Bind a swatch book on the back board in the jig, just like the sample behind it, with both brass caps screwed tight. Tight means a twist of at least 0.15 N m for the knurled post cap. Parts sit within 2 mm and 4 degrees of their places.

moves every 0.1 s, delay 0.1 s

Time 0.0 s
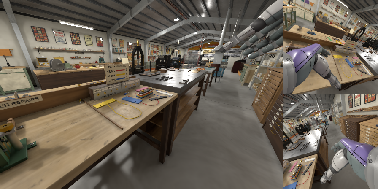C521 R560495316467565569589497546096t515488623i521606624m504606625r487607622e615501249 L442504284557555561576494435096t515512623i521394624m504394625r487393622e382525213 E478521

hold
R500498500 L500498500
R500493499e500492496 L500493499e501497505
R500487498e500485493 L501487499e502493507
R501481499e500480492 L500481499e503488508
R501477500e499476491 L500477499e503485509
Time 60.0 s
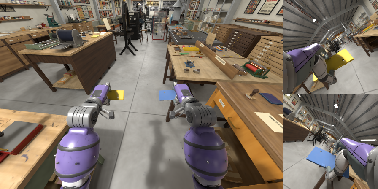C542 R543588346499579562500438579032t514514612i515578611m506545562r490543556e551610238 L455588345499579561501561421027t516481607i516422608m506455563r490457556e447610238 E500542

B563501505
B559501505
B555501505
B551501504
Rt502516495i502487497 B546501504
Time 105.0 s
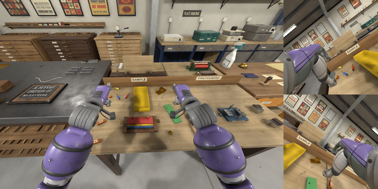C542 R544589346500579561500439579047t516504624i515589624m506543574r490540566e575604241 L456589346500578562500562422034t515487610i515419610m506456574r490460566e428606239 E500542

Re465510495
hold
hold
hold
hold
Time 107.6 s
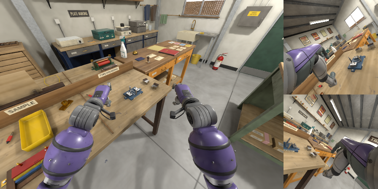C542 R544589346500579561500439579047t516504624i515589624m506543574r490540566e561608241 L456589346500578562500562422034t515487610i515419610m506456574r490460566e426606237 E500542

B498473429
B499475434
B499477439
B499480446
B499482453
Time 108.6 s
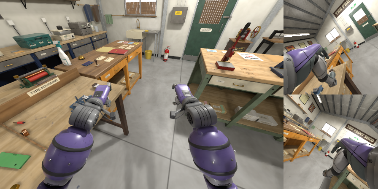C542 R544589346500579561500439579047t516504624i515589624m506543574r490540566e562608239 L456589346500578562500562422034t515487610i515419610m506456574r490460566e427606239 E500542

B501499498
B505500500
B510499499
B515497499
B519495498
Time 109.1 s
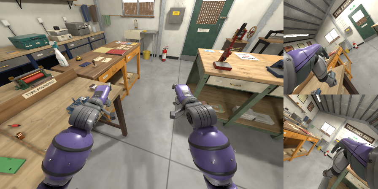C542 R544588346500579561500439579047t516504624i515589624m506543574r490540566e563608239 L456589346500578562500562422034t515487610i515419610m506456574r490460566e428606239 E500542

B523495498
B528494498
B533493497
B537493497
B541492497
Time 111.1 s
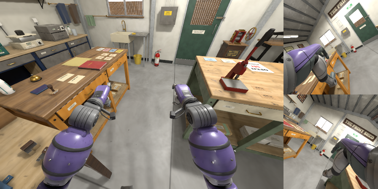C542 R544588346500579561500439579047t516504624i515589624m506543574r490540566e562608235 L456589346500578562500562422034t515487610i515419610m506456574r490460566e427606235 E500542

B572485494
B571486494
B571486494
B569486494
B568486494
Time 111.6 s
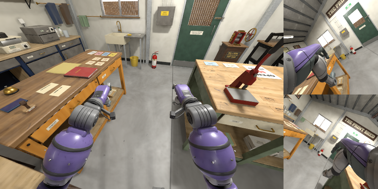C542 R544589346500579561500439579047t516504624i515589624m506543574r490540566e562608235 L456589346500578562500562422034t515487610i515419610m506456574r490460566e427606235 E500542

B566486494
B564487495
B562488495
B559488495
B555489495
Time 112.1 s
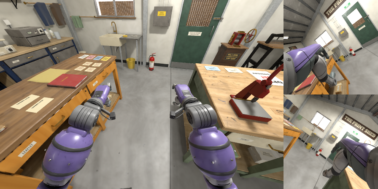C542 R544589346500579561500439579047t516504624i515589624m506543574r490540566e562608236 L456589346500578562500562422034t515487610i515419610m506456574r490460566e427606236 E500542

L500499498500500500500 B553489496
B550490496
B546491496
B543492496
B539492497
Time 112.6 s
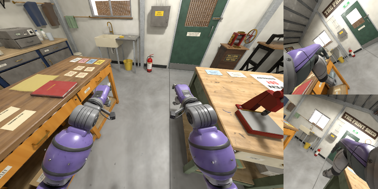C542 R544589346500579561500439579047t516504624i515589624m506543574r490540566e562608237 L456589346500579562500562421034t515487610i515419610m506456574r490460566e427606237 E500542

B534493497
B529494498
B525495498
B521496498
B517497498
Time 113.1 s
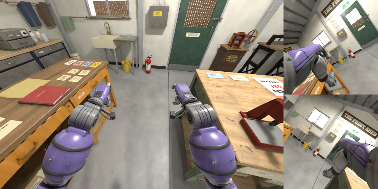C542 R544589346500579561500439579047t516504624i515589624m506543574r490540566e562608238 L456589346500579562500562421034t515487610i515419610m506456574r490460566e428606238 E500542

B512498499
B506499500
B502499500
B503499500
B507500500
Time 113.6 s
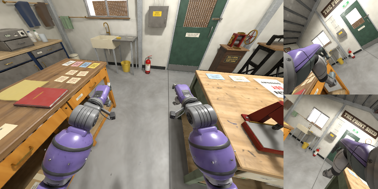C542 R544588346500579561500439579047t516504624i515589624m506543574r490540566e563608239 L456589346500579562500562421034t515487610i515419610m506456574r490460566e428606240 E500542

B511500500
B516500499
B520499499
B524499499
B528499500
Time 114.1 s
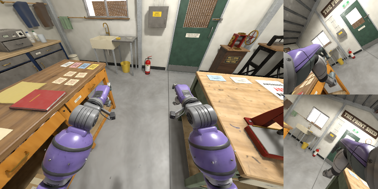C542 R544588346500579561500439579047t516504624i515589624m506543574r490540566e563608238 L456589346500578562500562422034t515487610i515419610m506456574r490460566e428606239 E500542

B532499499
B536499499
B539499499
B543499499
B546499499
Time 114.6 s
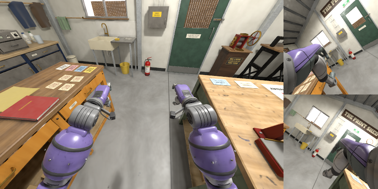C542 R544588346500579561500439579047t516504624i515589624m506543574r490540566e563608237 L456589346500578562500562422034t515487610i515419610m506456574r490460566e428606238 E500542

B549498499
B552498498
B556498498
B559498498
B562498498
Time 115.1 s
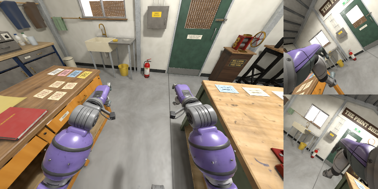C542 R544588347500579561500439579047t516504624i515589624m506543574r490540566e563608236 L456589346500578562500562422034t515487610i515419610m506456574r490460566e428606237 E500542

B562498498
B565498498
B568498498
B569498498
B571498498
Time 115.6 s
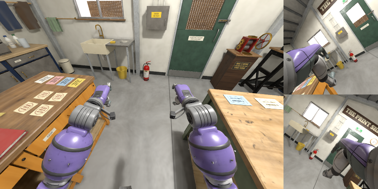C542 R544588346500579561500439579047t516504624i515589624m506543574r490540566e563608235 L456589346500579562500562421034t515487610i515419610m506456574r490460566e428606236 E500542

B573498498
B574498498
B574498498
B572498498
B575498498
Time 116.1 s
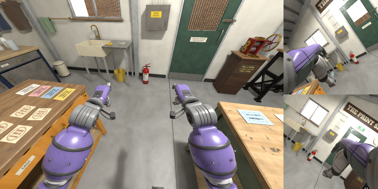C542 R544589346500579561500439579047t516504624i515589624m506543574r490540566e563608235 L456589346500579562500562421034t515487610i515419610m506456574r490460566e428606235 E500542

B574498498
B574497498
B575497498
B573498498
B571498498
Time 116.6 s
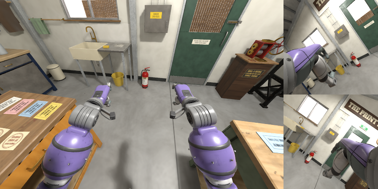C542 R544589346500579561500439579047t516504624i515589624m506543574r490540566e562608235 L456589346500579562500562421034t515487610i515419610m506456574r490460566e427606235 E500542

B571498498
B570498498
B568498498
B566498498
B565498498
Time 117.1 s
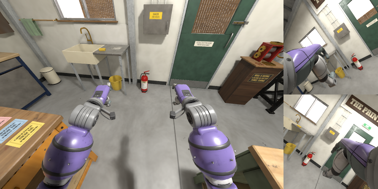C542 R544589346500579561500439579047t516504624i515589624m506543574r490540566e563608235 L456589346500579562500562421034t515487610i515419610m506456574r490460566e428606236 E500542

B562498498
B558498498
B556498499
B554498499
B550499499
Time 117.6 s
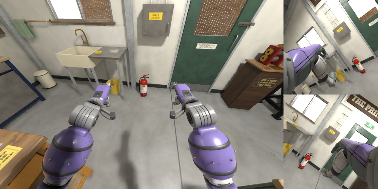C542 R544589346500579561500439579047t516504624i515589624m506543574r490540566e563608236 L456589346500579562500562421034t515487610i515419610m506456574r490460566e428606237 E500542

B548499498
B543499498
B541498499
B537499499
B533499499
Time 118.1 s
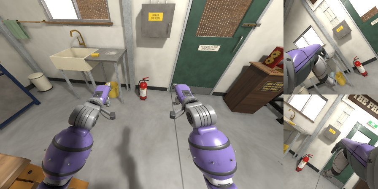C542 R544589346500579561500439579047t516504624i515589624m506543574r490540566e563608237 L456589346500579562500562421034t515487610i515419610m506456574r490460566e428606237 E500542

B529499499
B524499500
B520499500
B517500499
B513500499
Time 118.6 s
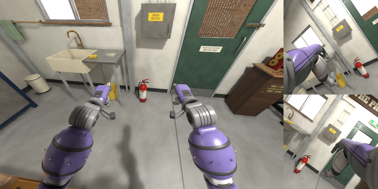C542 R544589346500579561500439579047t516504624i515589624m506543574r490540566e563608238 L456589346500579562500562421034t515487610i515419610m506456574r490460566e428606239 E500542

B508500500
B504500500
B502500501
B504500503
B509501506
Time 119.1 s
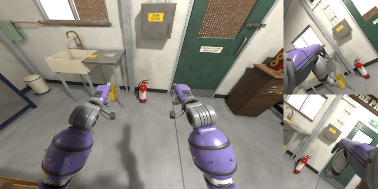C542 R544588346500579561500439579047t516504624i515589624m506543574r490540566e563608239 L456589346500578562500562422034t515487610i515419610m506456574r490460566e428606240 E500542

B513501509
B517502512
B522502516
B526503518
B530503521
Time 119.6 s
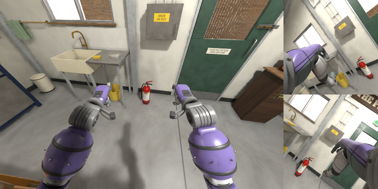C542 R544588347500579561500439579047t516504624i515589624m506543574r490540566e563608238 L456589346500578562500562422034t515487610i515419610m506456574r490460566e428606239 E500542

B533504523
B536504526
B540505529
B545505532
B548506534
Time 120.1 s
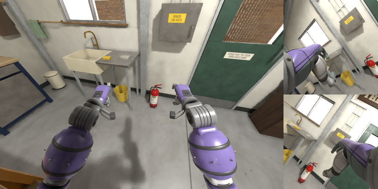C542 R544588347500579561500439579047t516504624i515589624m506543574r490540566e563608236 L456589346500578562500562422034t515487610i515419610m506456574r490460566e428606238 E500542

B551506537
B553507538
B556507540
B559508543
B562508544
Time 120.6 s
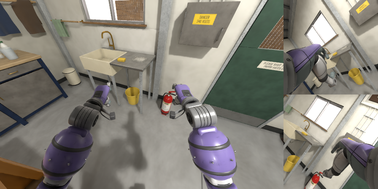C542 R544588347500579561500439579047t516504624i515589624m506543574r490540566e563608235 L456589346500578562500562422034t515487610i515419610m506456574r490460566e428606238 E500542

B564509546
B565509547
B567509548
B570509550
B571510551
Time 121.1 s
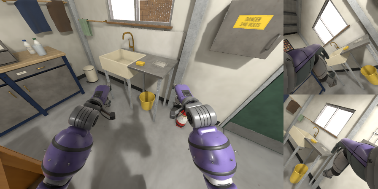C542 R544588346500579561500439579047t516504624i515589624m506543574r490540566e563608235 L456589346500578562500562422034t515487610i515419610m506456574r490460566e428606237 E500542

B572510552
B572510552
B572510552
B574511553
B575511553
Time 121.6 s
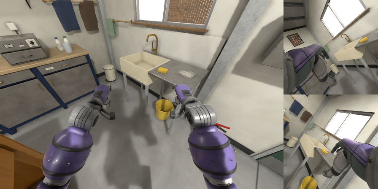C542 R544588347500579561500439579047t516504624i515589624m506543574r490540566e563608234 L456589346500578562500562422034t515487610i515419610m506456574r490460566e428606237 E500542

B573510552
B572510552
B573510553
B571510551
B571510551
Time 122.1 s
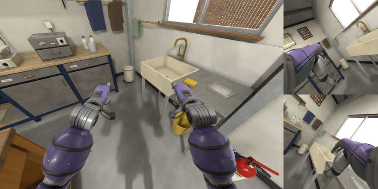C542 R544589346500579561500439579047t516504624i515589624m506543574r490540566e563608234 L456589346500579562500562421034t515487610i515419610m506456574r490460566e428606237 E500542

B570509550
B569509550
B565509547
B563509545
B562508544
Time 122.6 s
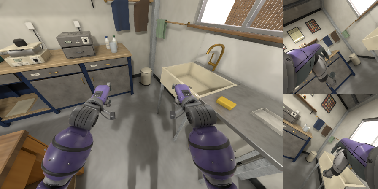C542 R544589346500579561500439579047t516504624i515589624m506543574r490540566e563608234 L456589346500579562500562421034t515487610i515419610m506456574r490460566e428606237 E500542

B559507542
B557507541
B553507538
B550506536
B547506534
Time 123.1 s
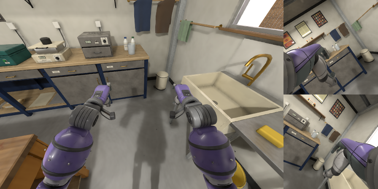C542 R544589346500579561500439579047t516504624i515589624m506543574r490540566e563608235 L456589346500579562500562421034t515487610i515419610m506456574r490460566e428606237 E500542

B544506532
B541505529
B537504526
B533503523
B529503521
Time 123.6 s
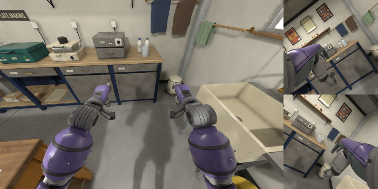C542 R544589346500579561500439579047t516504624i515589624m506543574r490540566e563608236 L456589346500579562500562421034t515487610i515419610m506456574r490460566e428606238 E500542

B525503519
B521502515
B517502512
B513501509
B509501506
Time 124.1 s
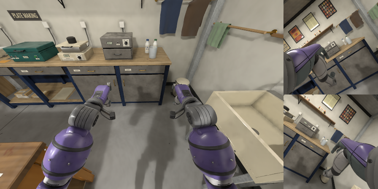C542 R544589346500579561500439579047t516504624i515589624m506543574r490540566e563608238 L456589346500579562500562421034t515487610i515419610m506456574r490460566e428606239 E500542

B505500503
B503500502
B505499505
B510498509
B516496514
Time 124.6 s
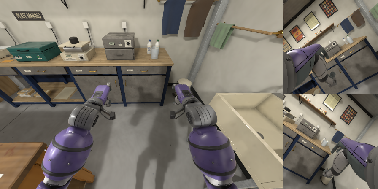C542 R544588347500579561500439579047t516504624i515589624m506543574r490540566e563608239 L456589346500578562500562422034t515487610i515419610m506456574r490460566e428606240 E500542

B522495519
B527494523
B532493527
B537492532
B541492536
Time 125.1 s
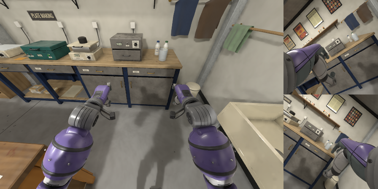C542 R544588347500579561500439579047t516504624i515589624m506543574r490540566e563608237 L456589346500578562500562422034t515487610i515419610m506456574r490460566e428606239 E500542

B545491540
B550490544
B554490547
B557489549
B561489552
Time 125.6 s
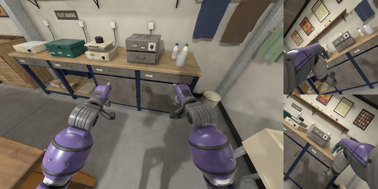C542 R544589346500579561500439579047t516504624i515589624m506543574r490540566e562608235 L456589346500579562500562421034t515487610i515419610m506456574r490460566e427606238 E500542

B564488555
B566488557
B568488560
B568488560
B569487560
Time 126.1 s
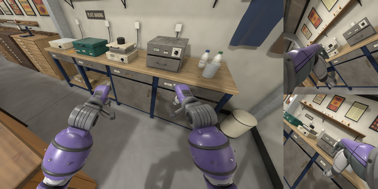C542 R544589346500579561500439579047t516504624i515589624m506543574r490540566e562608234 L456589346500579562500562421034t515487610i515419610m506456574r490460566e427606237 E500542

B571487561
B573487563
B573487563
B570487561
B570488561
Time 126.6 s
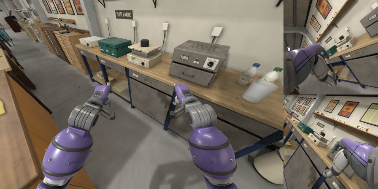C542 R544589346500579561500439579047t516504624i515589624m506543574r490540566e562608233 L456589346500579562500562421034t515487610i515419610m506456574r490460566e427606237 E500542

B569488560
B567488558
B565488556
B562488554
B559489551
